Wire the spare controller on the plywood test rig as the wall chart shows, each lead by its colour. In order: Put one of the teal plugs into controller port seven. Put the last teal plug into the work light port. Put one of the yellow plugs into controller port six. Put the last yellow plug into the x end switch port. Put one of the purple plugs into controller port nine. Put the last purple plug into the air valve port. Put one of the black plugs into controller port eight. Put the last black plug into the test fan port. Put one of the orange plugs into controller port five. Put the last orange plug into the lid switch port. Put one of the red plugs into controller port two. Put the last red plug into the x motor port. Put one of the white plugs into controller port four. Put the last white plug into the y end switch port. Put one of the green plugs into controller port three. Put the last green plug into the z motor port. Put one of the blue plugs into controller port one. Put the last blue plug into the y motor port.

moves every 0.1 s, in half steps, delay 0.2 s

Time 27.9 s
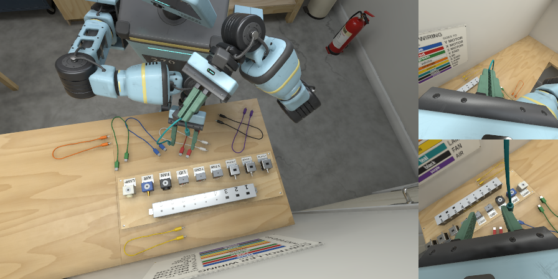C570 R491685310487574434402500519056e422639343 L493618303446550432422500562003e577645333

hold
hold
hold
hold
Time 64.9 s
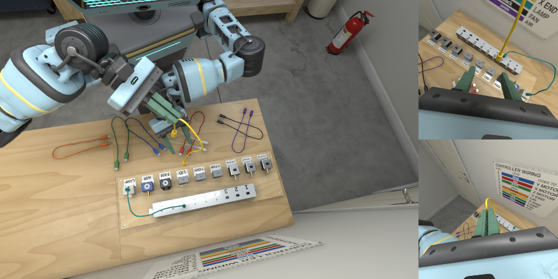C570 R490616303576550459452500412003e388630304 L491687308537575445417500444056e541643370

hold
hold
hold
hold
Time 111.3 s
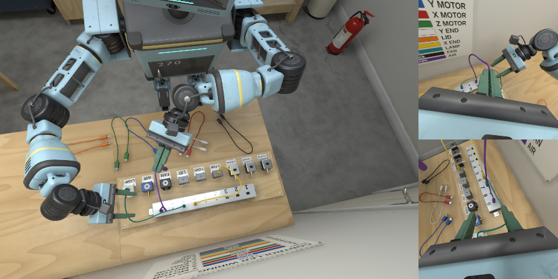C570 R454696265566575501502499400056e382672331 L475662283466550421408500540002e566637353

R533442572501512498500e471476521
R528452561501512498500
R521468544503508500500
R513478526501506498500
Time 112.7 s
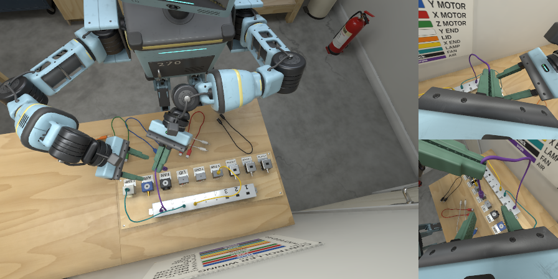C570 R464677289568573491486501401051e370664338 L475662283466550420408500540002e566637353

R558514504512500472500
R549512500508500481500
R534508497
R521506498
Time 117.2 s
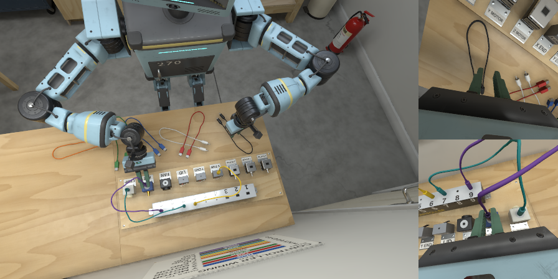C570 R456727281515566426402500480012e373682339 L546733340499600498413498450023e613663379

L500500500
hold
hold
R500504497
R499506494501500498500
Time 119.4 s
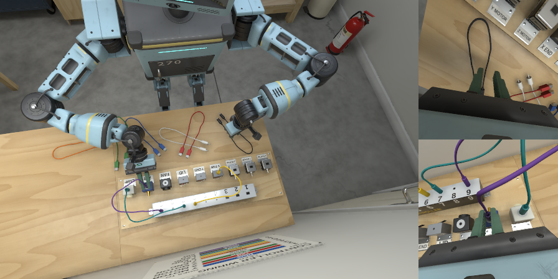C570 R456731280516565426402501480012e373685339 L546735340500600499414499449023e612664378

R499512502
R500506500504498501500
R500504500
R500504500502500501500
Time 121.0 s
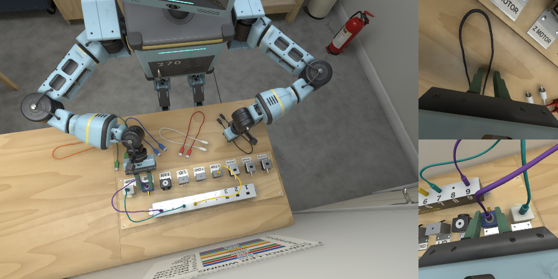C570 R455732280516566426402501479030e373685339 L546750340499600500414500449021e611671376

hold
R500500500 L497502498
R499496504 L497482498
R498490510 L498456499
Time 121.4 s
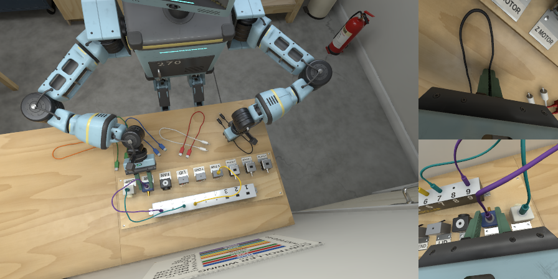C570 R456732280516566426402501479030e373685339 L547750341500600501414500448002e611671376

R496482519 L500418500497504500500
R495474528e488482504 L499390502493508503500e513444519
R493472531 L498376499487518508500
R493472531 L495376497482526512500
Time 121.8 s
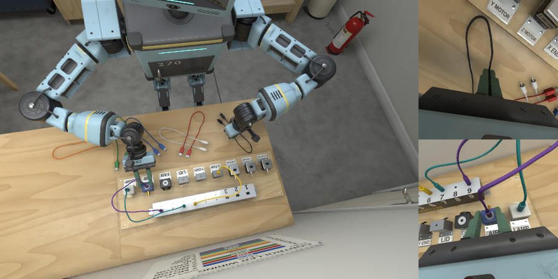C570 R455729283516566426402501479030e372684340 L546737340499600498413498450002e612667378

R493474531 L496376495478530514500
R494474530 L496378495476532513500e523460548
R494472530 L496376495475532512500e518458547
R493472531 L493374495473532511500
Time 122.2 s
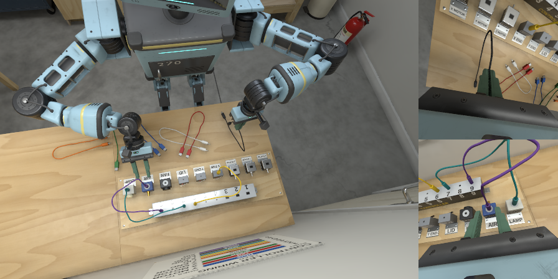C570 R453723290516566426402501479030e369681341 L546710339488598485406484469002e617656386

R493472531503504500500 L495376494471532509500
R493476531504506501500 L495380494473530508500
R494472530504508501500 L493374493471528507500
R494472530504508501507 L491372491468528507500e499472519
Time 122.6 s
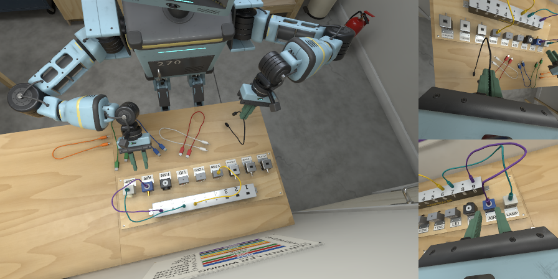C570 R452717297515567427402501481030e367678343 L544682338476592469404474497002e621648396

R502470526503508500500 L489374492468528504500e497468515
R510468521503510500512 L485374490466526503500e492470504
R519466515504510501500 L479376485464526502500e488468496
R525470510504508501518 L470380479464524502500e480466483
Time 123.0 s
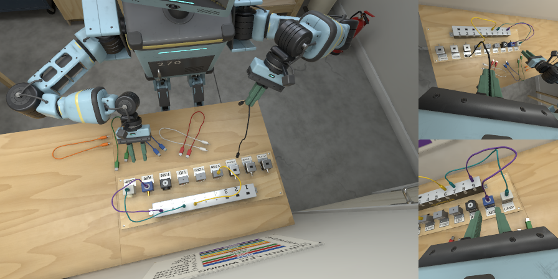C570 R451710303511568428401502487030e368676341 L542654336464582455407472523002e621642400

R527470507503508502500 L453386472463524501500e470462469
R528470505503510502517 L437398461464522499500e463460459
R529470503503510500500 L420418451467518499500e453462448
R528472502503510500500e547478472 L405440444468516500500e445464442
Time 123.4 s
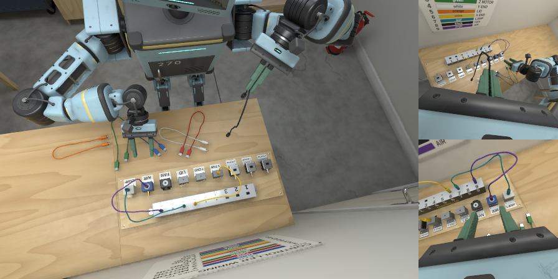C570 R456703306505570429400501493054e376673335 L534629331455568443413482547002e616635396

R529472501503510500500e547464474 L396462439473514501500e438470439
R532472500502508501500e548454477 L394474438477510498500e433472439
R532474500502508501500e545452480 L402486441481506499500e432478443
R530472499503510500503e545450485 L409492449487504501500e435482450
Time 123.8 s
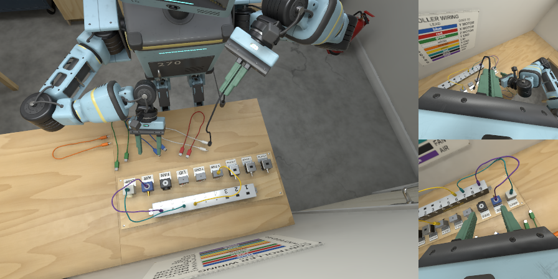C570 R463697306500572430400501501054e387668328 L514617318448556435419494559002e604627384

R529474501504510501500e542450488 L420498454492502501500e438484459
R532472500502510501500e545446492 L429498458
R533474498502510501500e543450494 L441500466
R531474497503508500500e539446500 L451500473
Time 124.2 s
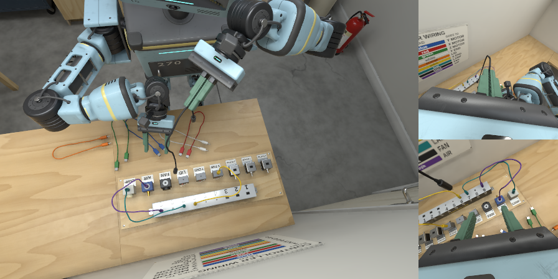C570 R470691306495573432400501508057e397657325 L495616307447551432421499561002e590622373

R527480499503508500500e535452502 L461502475
R524478500500508500500e533450506 L468498483
R517486500500506500500e525464506 L479500488
R511490498500504500500e512478504 L487500494
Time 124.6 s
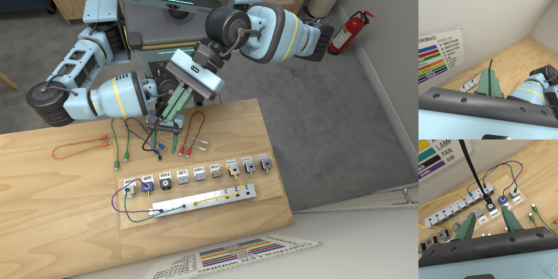C570 R476686306490574434401500515057e406646325 L484615301447550432421499561002e579620367

Re508488503
hold
L500500500500502500500
R500498500500500500500 L500498500
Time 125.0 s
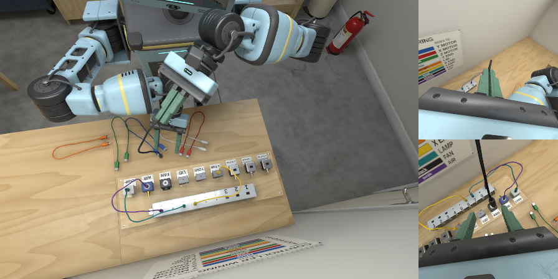C570 R478685306488574434402500517057e409640325 L482616300447550432421499561002e576619366

hold
hold
hold
hold
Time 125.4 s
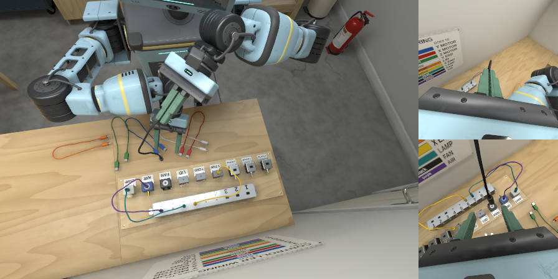C570 R478685306488574434402500517057e409640325 L482616300446550432422499562002e576620366

hold
hold
hold
hold
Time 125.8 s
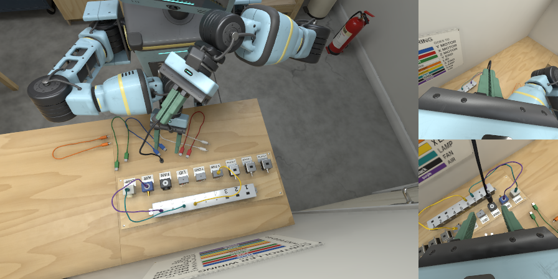C570 R478685306488574434402500517057e409640325 L482616300446550432422499562002e576620366

hold
hold
hold
hold
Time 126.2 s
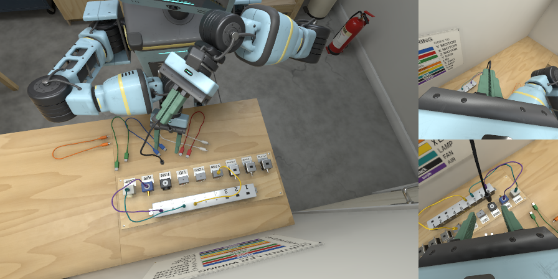C570 R478685306488574434402500517057e410640325 L482616300446550432422499562002e576620366

hold
hold
hold
hold
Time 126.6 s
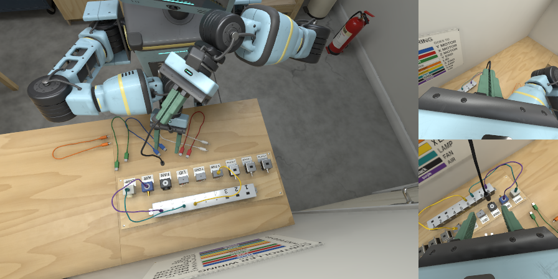C570 R478685306488574434402500517057e410640325 L482616300446550432422499562002e576620366

hold
hold
hold
hold
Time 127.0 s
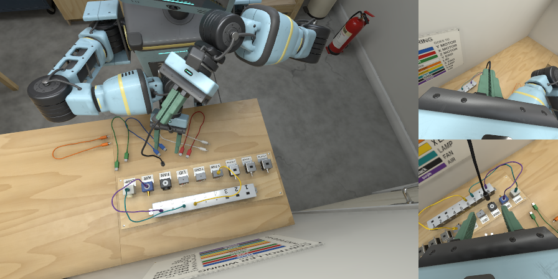C570 R478685306488574434402500517057e409640325 L482616300446550432422499562002e576620366

hold
hold
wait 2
R499500492502500501491
R495502482502500504483e497486505
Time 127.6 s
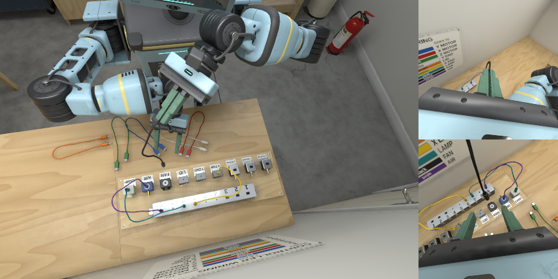C570 R478685306488574434402500517057e409640325 L482616300446550432422499562002e576620366

R493506468503500507500e497478508
R491506457503500507500e495474511
R490508454504500505500
R490508462
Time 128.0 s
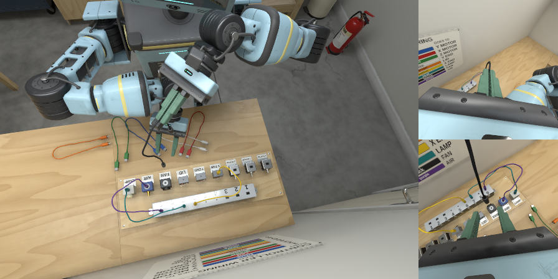C570 R477685302486575435402497517040e409638326 L482615300446550432422499562002e576620366

R494506474
R497504483
hold
hold
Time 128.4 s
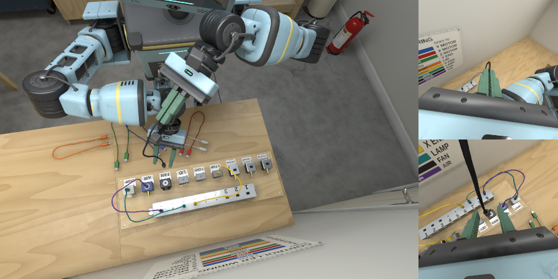C570 R475687294484576437402494517040e408637327 L482616300446550432422499562002e576620366

R500500500500500500460
hold
hold
hold
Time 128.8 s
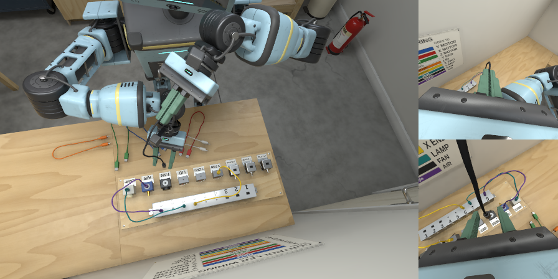C570 R475687293485576436402494517035e407638327 L482616300446550432422499562002e576620366

hold
hold
R501500498 L501502498
R503500485 L504512491500502500500
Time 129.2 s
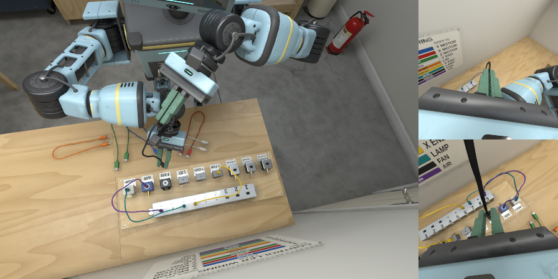C570 R475687293485576436402494517013e407638327 L482616300446550432422499562002e576620366

R507504466 L510528478501506498500
R512510438498498499500e509508494 L517552458501512498500
R518518415497498498500e516516491 L523572443501516498500e513534482
R519532411498498496500e521530488 L525582437501518498500e521570473
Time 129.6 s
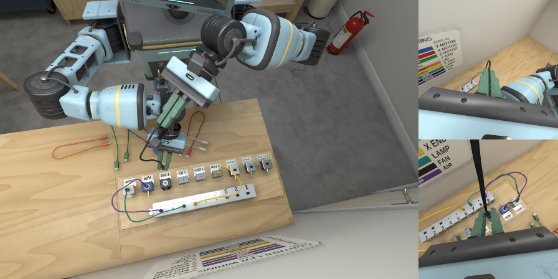C570 R476687289484576437402494517013e408639326 L483618298445551434423500564002e577622365

R520544416496498495500e522538486 L525576440500520500500e515580464
R516564428498496496500e522542486 L525584437500518500500
R512578440497496498500e518544488 L525580437499518502500
R510586458 L525580440499518502500
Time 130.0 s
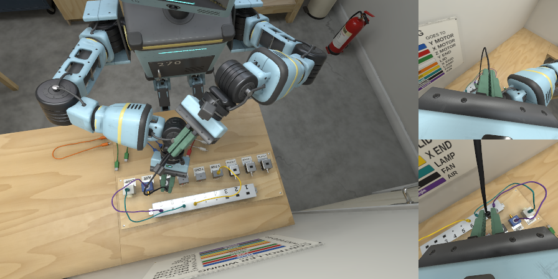C570 R480694271487575436401497516013e413644324 L488635285437552442432500574002e581636359

R506592470498498496500 L525578440499518502500
R504588481 L522572444497516500500
R502576490 L518560454497514500500
R502552497e508524499 L513542468499510502500
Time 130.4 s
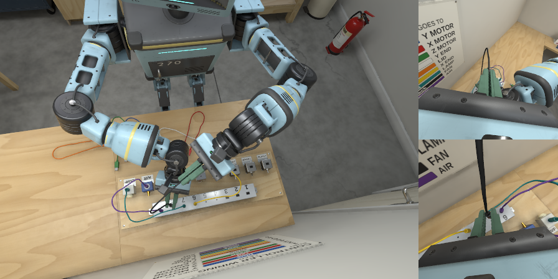C570 R482712261489575434401499515013e417655321 L494653272429551451443499582002e580652354

R502532501e506510499 L508526481500506500500
R499514502 L503510492
L501504498
hold
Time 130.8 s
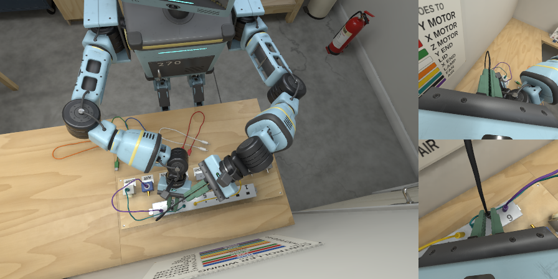C570 R483724259490574434401500515013e419661321 L497663264425550457450500587002e576659351

hold
hold
hold
hold
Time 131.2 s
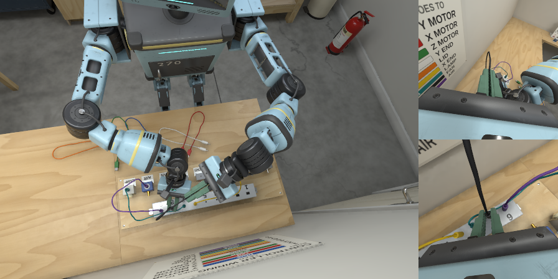C570 R483725260490575434401500514013e419662321 L497663264425550457450500586002e576660351

R502504501
R502506501499500502500
R502508501
R500506500
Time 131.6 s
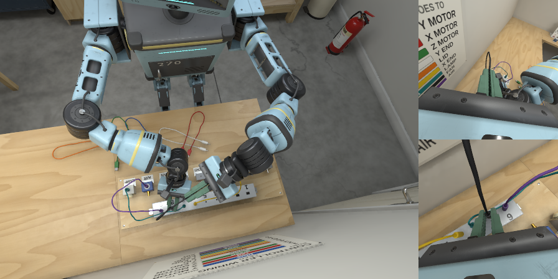C570 R483725260490575434401500515013e419662321 L497663264425550457450500586002e576660351

R500508500
R500508500
R500510500
R500512500
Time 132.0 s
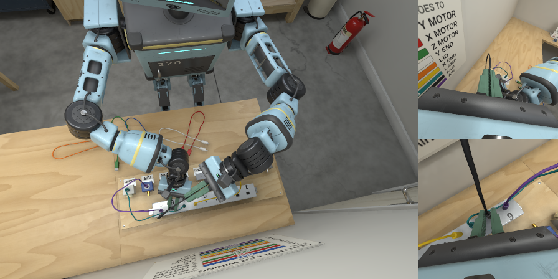C570 R483727260490574434401499515013e419663320 L497663264425550457450500586002e576660351

R500512500
hold
hold
hold
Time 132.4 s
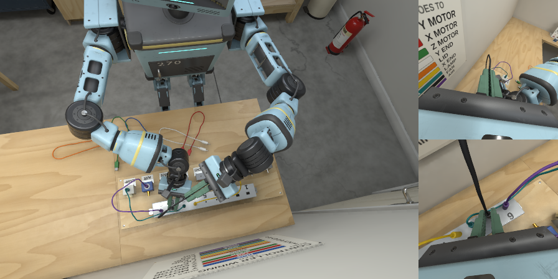C570 R483727260490574433401499515013e419663320 L497663264425550457450500586002e576660351

R500512500503500500500
R501516498506500499500
R501520498
R500524500
R500526500
